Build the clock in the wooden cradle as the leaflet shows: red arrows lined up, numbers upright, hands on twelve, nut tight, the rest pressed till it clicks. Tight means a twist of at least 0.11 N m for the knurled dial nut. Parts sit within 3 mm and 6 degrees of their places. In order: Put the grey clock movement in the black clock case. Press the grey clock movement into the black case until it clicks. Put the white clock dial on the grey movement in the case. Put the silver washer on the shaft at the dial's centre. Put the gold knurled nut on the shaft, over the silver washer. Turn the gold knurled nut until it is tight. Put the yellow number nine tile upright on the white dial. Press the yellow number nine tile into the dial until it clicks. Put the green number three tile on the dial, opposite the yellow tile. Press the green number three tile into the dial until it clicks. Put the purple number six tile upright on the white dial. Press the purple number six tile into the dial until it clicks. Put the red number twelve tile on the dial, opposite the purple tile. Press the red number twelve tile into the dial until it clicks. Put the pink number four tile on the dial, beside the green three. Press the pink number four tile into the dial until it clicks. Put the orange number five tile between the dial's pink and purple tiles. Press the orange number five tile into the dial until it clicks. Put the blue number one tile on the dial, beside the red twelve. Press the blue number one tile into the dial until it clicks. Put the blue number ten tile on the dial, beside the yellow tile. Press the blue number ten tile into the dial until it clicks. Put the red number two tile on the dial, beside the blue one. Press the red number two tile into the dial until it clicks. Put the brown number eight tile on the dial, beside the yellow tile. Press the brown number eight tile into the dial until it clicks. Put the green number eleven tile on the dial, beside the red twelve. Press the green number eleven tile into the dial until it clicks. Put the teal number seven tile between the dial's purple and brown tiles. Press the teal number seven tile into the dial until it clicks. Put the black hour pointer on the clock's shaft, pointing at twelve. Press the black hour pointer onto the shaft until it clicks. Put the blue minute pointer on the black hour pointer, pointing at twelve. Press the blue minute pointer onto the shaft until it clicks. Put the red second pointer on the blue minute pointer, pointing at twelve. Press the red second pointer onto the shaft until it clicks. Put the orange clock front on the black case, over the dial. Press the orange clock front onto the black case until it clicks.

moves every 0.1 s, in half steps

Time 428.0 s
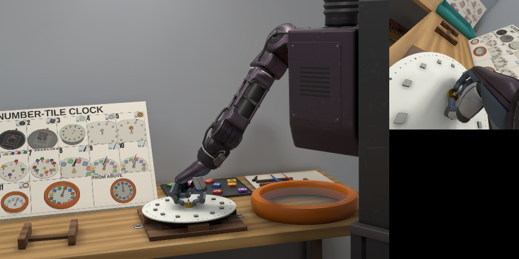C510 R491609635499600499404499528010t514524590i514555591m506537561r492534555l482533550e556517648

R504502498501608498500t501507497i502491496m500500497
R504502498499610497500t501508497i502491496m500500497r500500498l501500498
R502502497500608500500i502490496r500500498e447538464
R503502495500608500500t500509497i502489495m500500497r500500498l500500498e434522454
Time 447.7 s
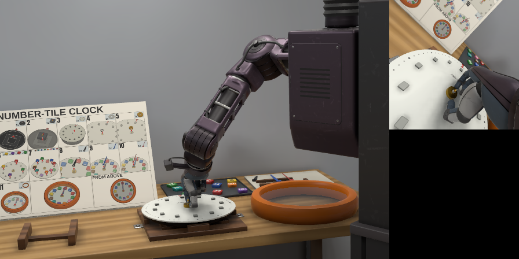C510 R492610635500600500479500598015t513520590i514559591m505536561r492534554l482533548e540521637

Rl500500501
R501500498500502500500t501505500i501495500l501500502
R501500498500512500500
R501498498500530500500i501495500
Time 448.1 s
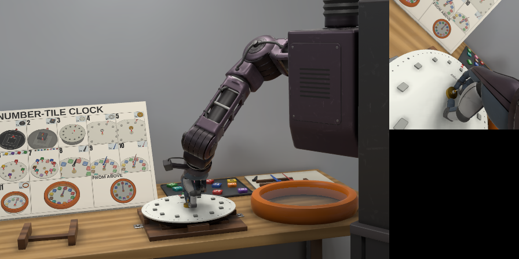C510 R492610635500600500482500598011t514523591i515556592m505536562r492534555l482533550e540522637

R500498496500564500500t500502500i499501500
R500500496500596500500t500500499i500497499e456516453
R500500496501606498500t500502498i500496498m500500498r500500499l500500499e442502435
R499498497503594499500i501495498r500500498l500500498e448494436
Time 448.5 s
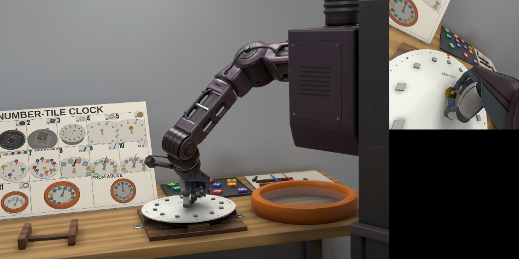C510 R492610634500600500539500592009t514523590i515554591m505536562r492534555l482533550e533524629

R499498497502558501500t501505499i501495499m500500497r500500497
R498498499500524500500t502505499i501495499l500500498e487500483
Rt503506498i501494498m500500498r500500498l500500498
Rt503507497i501493497m500500498r500500498
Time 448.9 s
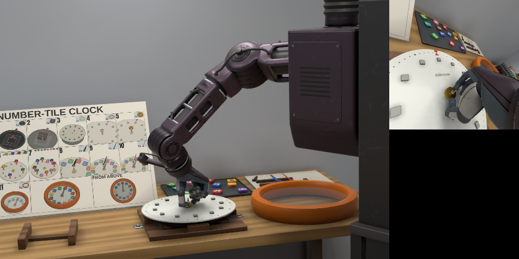C510 R492610634500600500562500578008t513524590i515553591m505536559r492534552l482533547e529524624

R499500502t503508497i501492497m500500498l500501498
Rt502504499i501496499m500500499l500500499
Rt500499500i501500500m500500501r500500501l500500501
Rt500498500i500502500
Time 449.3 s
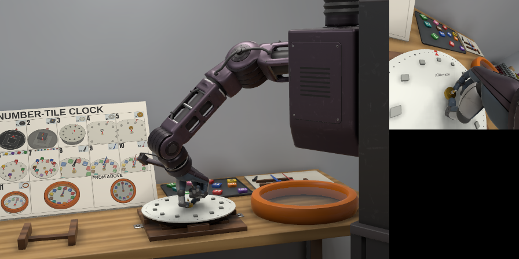C510 R492610634500600500562500579008t513524591i515553592m505536557r492534551l482533546e529524624

Rt499495501i499505500
Rt500493501i499507500m500500502r500500501l500500501
Rt501495500m500500503r500500502l500500501
Rt501499499l500499502
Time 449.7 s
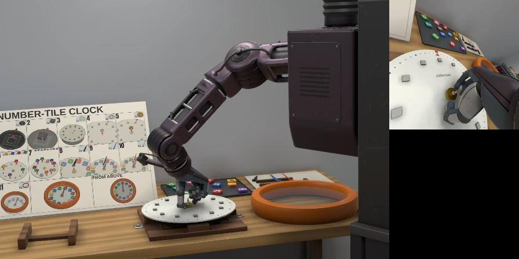C510 R492610634500600500562500579018t512517591i514560592m505536560r492534553l482533548e529524624

Rm500500502r500500502l500500501
R501488498t501501500l500500501
R501470498r500500501l501500501e501472503
R501456498
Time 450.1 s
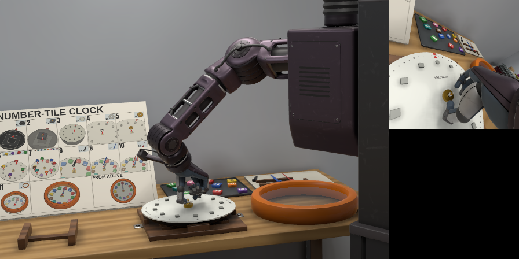C510 R492606634500600500562500579018t514518591i514561592m505536562r492534555l482533549e529522625

R499450497r500500501e501452498
R501460498e501462498
Re499480497
R501494498
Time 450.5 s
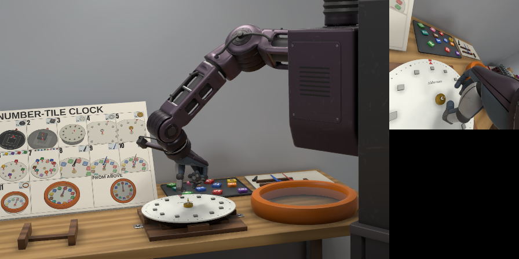C510 R492600634500600500562500579018t514518591i514561592m505536562r492534555l483533550e529515624

hold
hold
R499502497502490501500
R499504497500478500500e512502515
R500506500500460500500e519506526
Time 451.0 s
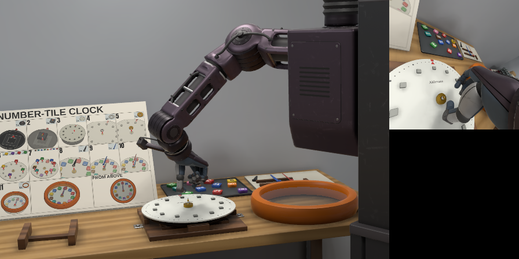C510 R492600634500600500556500583018t514518591i514561592m505536562r492534555l483533550e530514625

R500510500500446500500e527512536
R498510499500434500500e534516543
R497510498500432500500e532506536
R498512499501430503500e523490524
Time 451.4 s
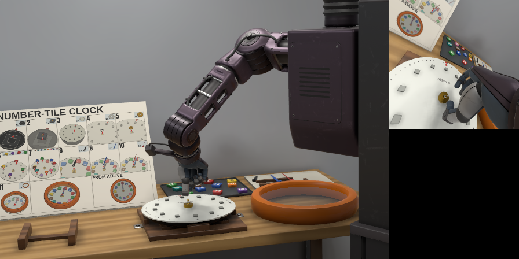C510 R491602635501600500515500599018t514518591i514561592m505536562r492534555l483533550e536517633

R498512499501430503500e526490526
R499512497500428500500e543512541
R499512497500430500500e557532552
R498512499500432500500
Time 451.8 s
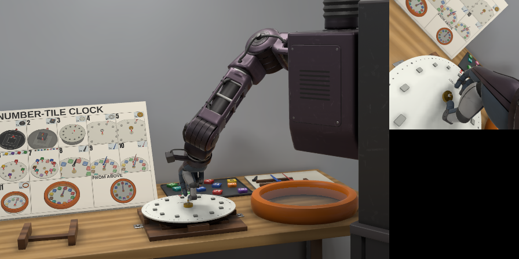C510 R491605634500600500465500594018t514518591i514561592m505536562r492534555l483533550e544519640

R497508501499438502500
R498508499500452500500
R498504499502468501500
Re544548528
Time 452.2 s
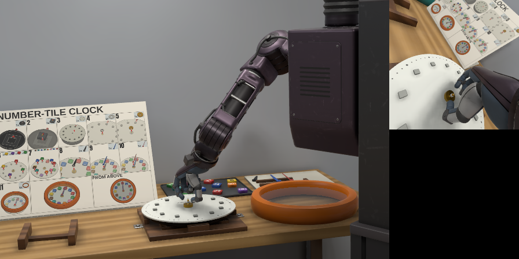C510 R491607635500600500436500577018t514518591i514561592m505536562r492534555l483533550e550519645

R501500498499496502500
hold
hold
hold
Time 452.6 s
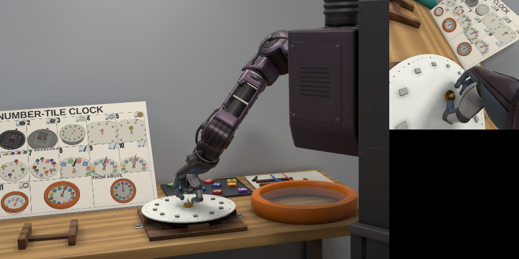C510 R491607635499600500433500574018t514518591i514561592m505536562r492534555l483533550e550519645

R498506496t500502499i500497499
R497512498501500498500t501508498i501492498m500500499r499500498l500500499e501518503
R497514498t500504499i500496499m500501500r499500500l499500500
R499512497t500499501i500501501m500500501l500500501e508522505
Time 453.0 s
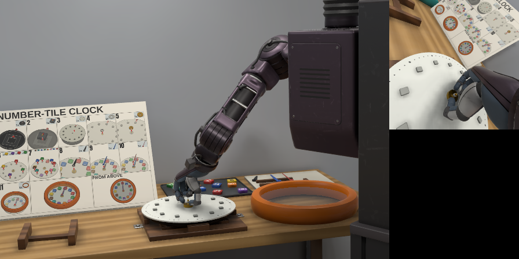C510 R490609635500600500433500574010t514523589i515555590m505537561r491533555l482533549e550522645

Ri499504501m500500501r500500501l500500501e508518503
R501504498
Rt500496502
Rt500499500
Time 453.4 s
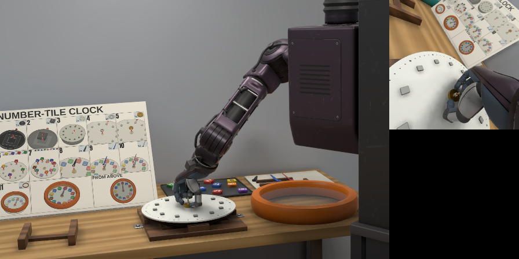C510 R490610635500600500433500574016t514519591i514559591m505536562r491533555l482533550e551524646

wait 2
Rt501505500i501495500
hold
R499500497
Rt500499500i500497500
Rt500502498i501496498m500500499r500500499l500500499
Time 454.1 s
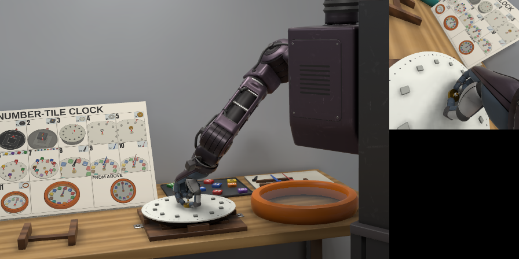C510 R490610635500600500433500574010t515522591i515555592m505536562r491533555l482533550e551524646

Rt500507496i501492496m500500497r500500498l501500498
R500500496500502500500t501511496i502490495r500500497
R500498496500512500500t501510496m500500497l501500498e500512500
R499498497500526500500t501512495i502489495m500500497r500500498l501500498e501528498
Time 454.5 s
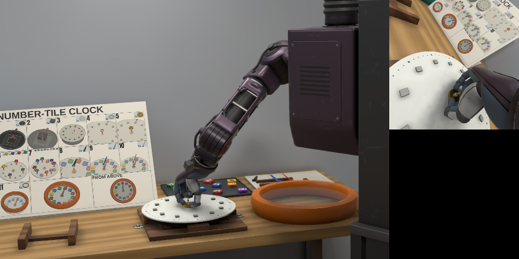C510 R490610635500600500437500578009t514523590i515554591m505536559r492533553l483533548e551525646

R500500500500554500500i502488495r500500498
R500500500500582500500m500500497r500500498l500500498e455516467
R499500497501596498500t503512495r500500498l500500498e432494450
R499500497501598498500e423480438
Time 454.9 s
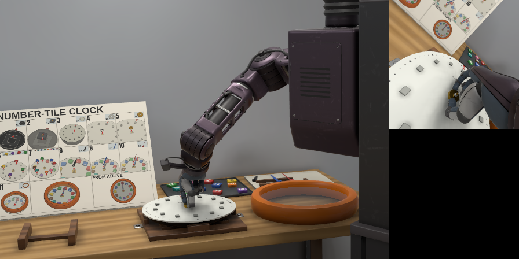C510 R490610635500600499489501599009t512524590i517554591m505536555r492533550l482533545e544529640

R498500499501598498500m500500498r500500498l500501498e428480434
R498500499503596499500e435484431
R498500499502588501500e448492439
R498500499502572501500t505512495m500501499r500501499l500501499e461498449
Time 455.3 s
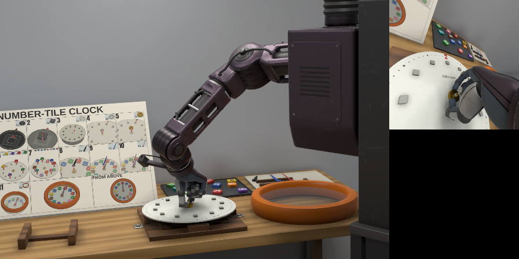C510 R491610635500600500551500586009t512524591i517554592m505536554r492533549l482534544e531525627

R498500499500542500500e478496467
R499500497500518500500
hold
Rt506512494r500501499
hold
Rt503506498i500494498
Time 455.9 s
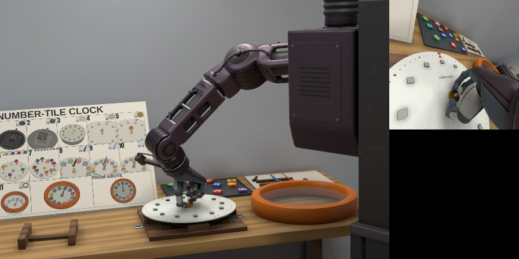C510 R491610635500600500562500579009t512524591i517554592m505537553r492535548l482534543e528525623

Rt499500500i500499500r500499501
Rt500498500i500502500
Rt499495501i500504500
Rt500493501i499507500m500500502r500500502l500500501
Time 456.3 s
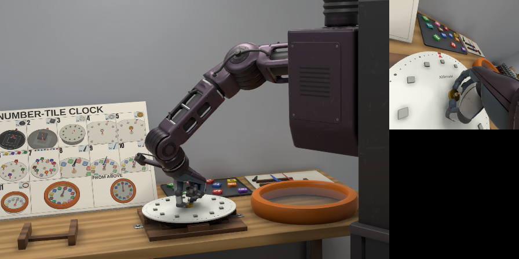C510 R490610635500600500562500579012t511522591i517556592m505537553r492534548l482535543e528525623

Rt502495500i498506500m500500505r500500502l501498502
Rt502498499m500499506r500500504l500499504
Ri498500499m500499506l500499503
R500488500t501501500m500500504r500499503
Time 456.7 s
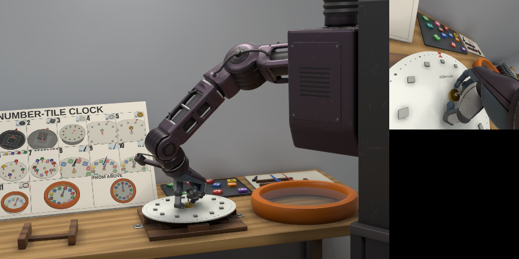C510 R490610635500600500562500579019t513517590i515561592m505536559r492534552l482533547e528525623

R500470500i499499500r500500502l500500501
R500456500m500500502l500500501
R501452498r500501502l500500503e501450498
R501460498e500456496
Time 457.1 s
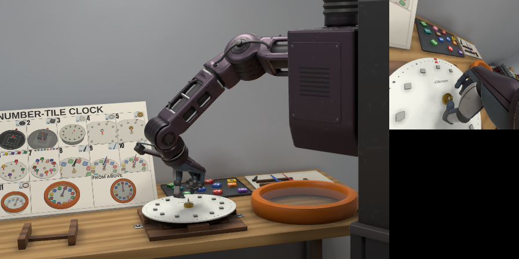C510 R490604635500600500562500579018t513518591i514561592m505536562r492533554l482533548e529518624

hold
R500494496
hold
hold
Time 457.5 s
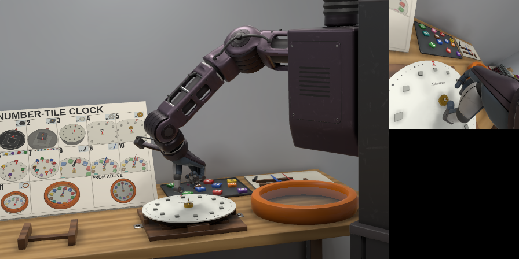C510 R490600635500600500562500579017t513518591i514561592m505536562r492534555l482533550e528515623

R501494506500492500500
R505490515500482500500e517492522
R510482530500466500500e533486542
R514476542500450500500e548480556
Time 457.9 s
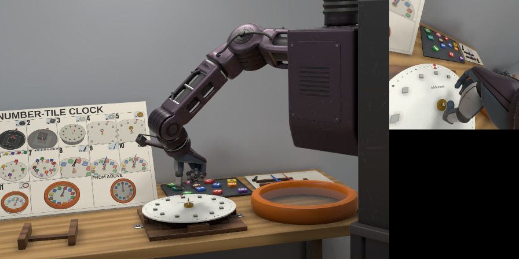C510 R491598638500600500551500586017t513518591i514561592m505536562r492534555l482533550e532514628

R515476555500438500500e556468557
R517482560500432500500e564468557
R519490564500432500500e572486562
R521494565499432502500e586496566
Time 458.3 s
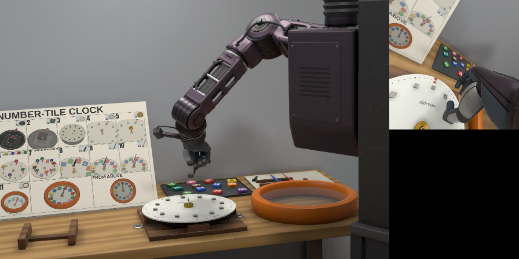C510 R494594651501600500507500600017t513518591i514561592m505536562r492534555l482533550e544509640

R520496567499430502500e598510566
R520496567501430503500e601526561
R520498562502434501500e602534552
R517498556502442501500e591532539
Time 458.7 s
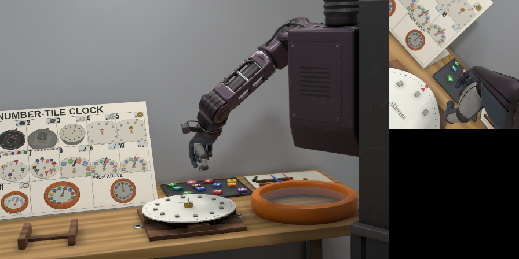C510 R499594664500600499459500591017t513518591i514561592m505536562r492534555l482533550e565513652

R512498541502458501500e563526523
R507498526500474500500e537514512
R503498511500486500500
hold
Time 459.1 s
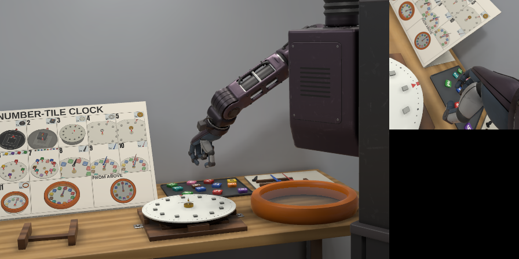C510 R500594671500600500440500580017t513518591i514561592m505536562r492534555l482533550e574516655

hold
hold
R501498498500502500500
R503498499 B500500501
R504498500 B500500502
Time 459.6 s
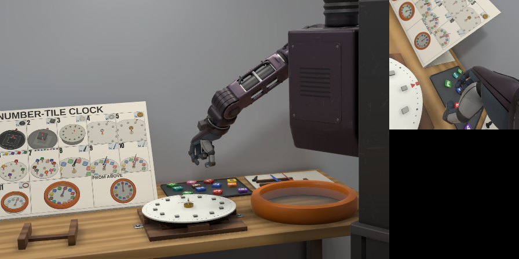C510 R501594671500600500440500580017t513518591i514561592m505536562r492534555l482533550e574516655

R507500500 B500500503
R507500500500502500500 B500501504
R509498501 B501501505
R512498503500502500500 B501500506
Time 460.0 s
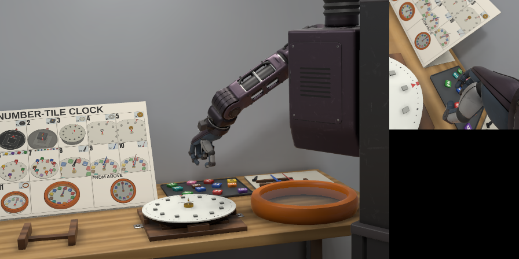C510 R501594671500600500440500580017t513518591i514561592m505536562r492534555l482533550e574516656

R515498507500504500500 B501500507
R518500509 B500500508
R517498506500504500500 B500501509
R520498506501504498500 B500501510
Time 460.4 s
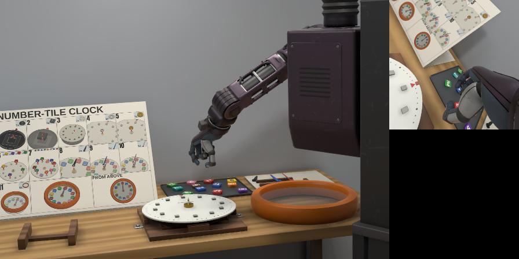C510 R501594671500600499440500580017t513518591i514561592m505536562r492534555l482533550e574516656

R522498507501504498500 B501501511
R522500509500504500500 B501500512
R526500512500506500500 B501500513
R529498514500506500500 B501500514
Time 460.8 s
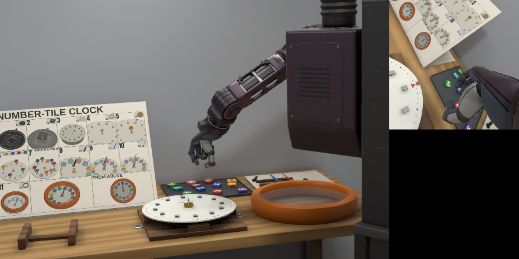C510 R501594671500600499440501580017t513518591i514561592m505536562r492534555l482533550e574516657

R532498513502506501500e526494504 B501501515
R532498513502506501500 B501501516
R532498513500508500500 B501501516
R535498512500508500500 B501501517
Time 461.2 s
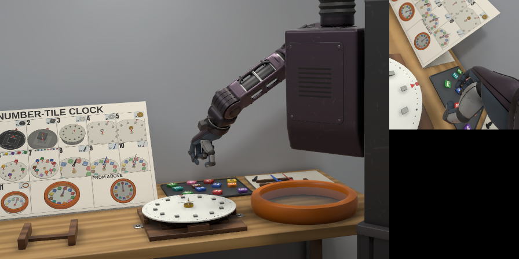C510 R500594671499600500440500580017t513518591i514561592m505536562r492534555l482533550e573515658

R538500515500508500500 B501501518
R537500516501508498500 B501501519
R539498517501508498500 B501501519
R540498518500508500500 B501501520
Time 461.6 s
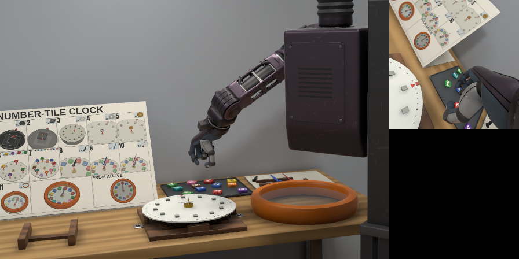C510 R500594671500600500440500580017t513518591i514561592m505536562r492534555l482533550e573516660

R543498518500508500500 B501501520
R545500519500508500500e538496503 B502501521
R545498519500508500500 B502501522
R545498519500510500500 B502501523
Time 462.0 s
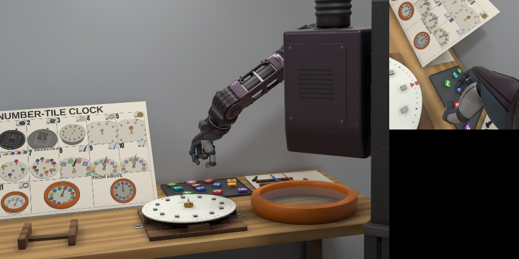C510 R501594671499600500440500580017t513518591i514561592m505536562r492534555l482533550e573515661

R546498522500510500500 B501501523
R548500521500510500500 B501501523
R551500520501510498500 B501501524
R551498520501510498500 B502501525
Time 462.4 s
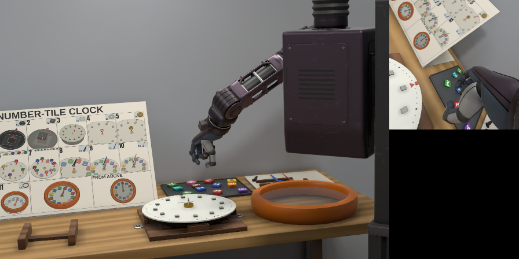C510 R501594671499600500440500580017t513518591i514561592m505536562r492534555l482533550e574516661

R550498522500510500500e545500500 B502502525
R549500524500510500500 B502502525
R550500522500510500500 B501501525
R554500522501510498500 B501501525
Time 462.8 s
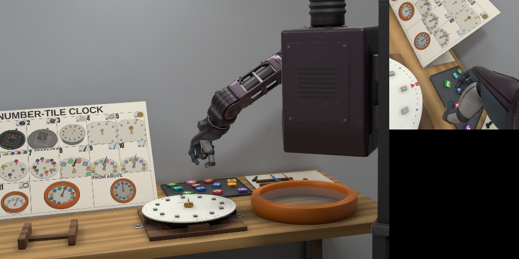C510 R500594671500600500440500580017t513518591i514561592m505536562r492534555l482533550e574517662

R554498522500510500500 B501501525
R553498521500510500500 B502501526
R552498523500512500500 B502501526
R552500523500512500500 B502502526
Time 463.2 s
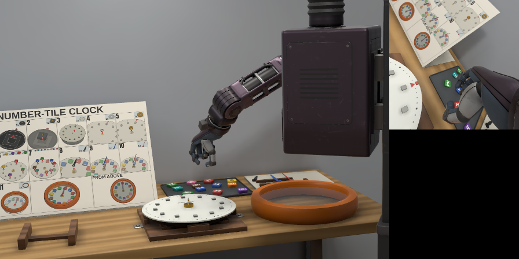C510 R501594671499600500440500580017t513518591i514561592m505536562r492534555l482533550e576519661

R552500523500510500500 B502502526
R554498522501510498500 B502501526
R553498524501510498500 B501501526
R553500524500512500500 B501501526
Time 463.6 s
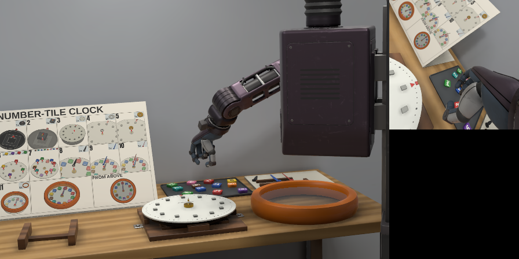C510 R501594671500600500440500580017t513518591i514561592m505536562r492534555l482533550e577522660

R552500523500512500500 B501501526
R550498522500510500500 B502501525
R552498523500510500500e558524482 B502502526
R552500523500510500500e557528481 B502502525
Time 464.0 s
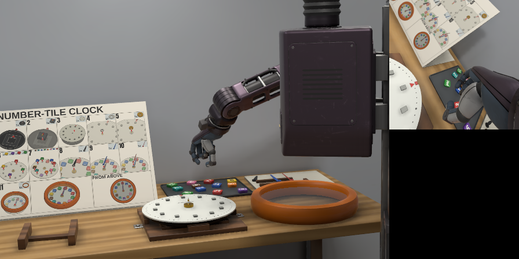C510 R501593672499600499440500580017t513518591i514561592m505536562r492534555l482533550e579526658

R548500521500510500500 B501501525
R550500522501510498500 B501501525
R550500522501510498500 B502501525
R548500521500510500500 B502501523
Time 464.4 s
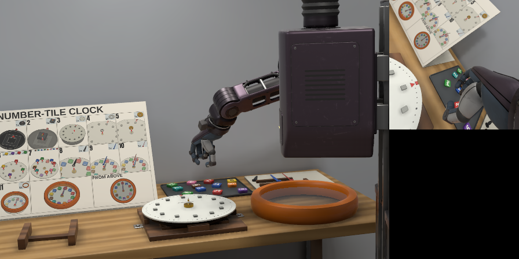C510 R501594671500600500440500580017t513518591i514561592m505536562r492534555l482533550e581531655

R547500520500510500500 B502501523
R547500520500510500500e546516479 B501501523
R545498519500510500500e542518479 B501501522
R542498519500508500500 B501501521
